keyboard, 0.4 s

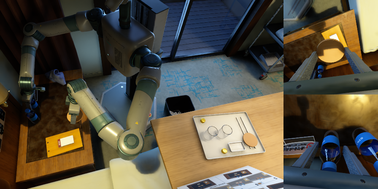R -686 1197 675, -26 97 -1, 2 0 -100, 74. L -289 927 466, -25 97 -2, 6 0 -100, 82. Base. Camera 1769, 7 83 55, 100 -9 0

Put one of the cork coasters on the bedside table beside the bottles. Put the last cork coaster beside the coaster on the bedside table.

R> d3 r17 L> a33 f103 w11 x6
